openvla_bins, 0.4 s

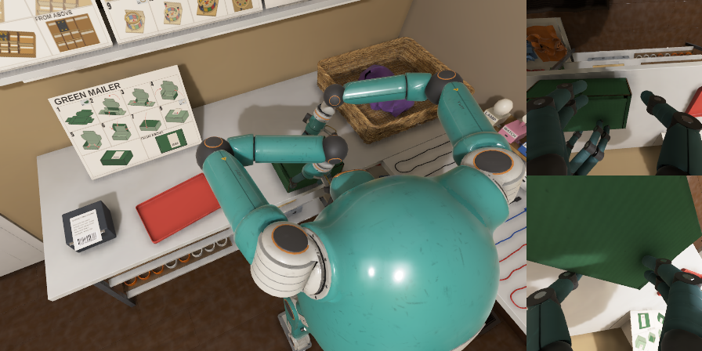R 135 -100 1111, -38 64 66, -40 54 -75, 85, tips 0 -53 146, 12 47 147, -12 52 146. L 140 21 988, -17 37 91, -93 24 -27, 75, tips 0 47 145, 12 -46 146, -12 -46 146. Base. Camera 936, 2 -56 -83

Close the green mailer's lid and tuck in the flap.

128 130 130 141 132 125 174 128 128 128 128 130 128 128 128 128 132 128 112 128 128 128 152 128 128 128 128 128 128 128 128 128 128 128 128
